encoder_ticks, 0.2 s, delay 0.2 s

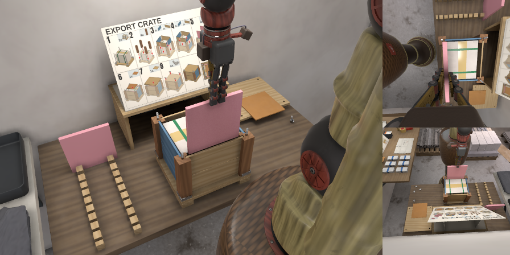R joints 21 -4 38 107 -1 38 -94, 444 -158 408, 0 -1 -100, 96 -28 0, 12. Torso joints 409. Base. Camera -40 346 917, 57 -48 -67, -67 -75 -3
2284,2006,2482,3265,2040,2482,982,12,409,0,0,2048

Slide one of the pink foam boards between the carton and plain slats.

2283,2014,2491,3263,2038,2465,984,11,409,0,0,2048
